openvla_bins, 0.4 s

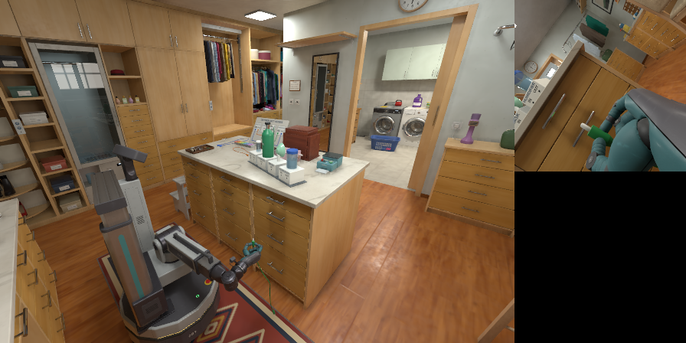R -23 385 1143, -3 -55 83, 100 -3 1, 0, tips 18 37 103, 19 60 103, 7 32 70, -8 29 64, -17 31 56. Base. Camera 1475, -3 -92 -39

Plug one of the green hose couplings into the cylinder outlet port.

126 69 101 133 128 128 0 128 128 128 128 128 128 128 128 128 128 128 128 128 128 128 128 128 128
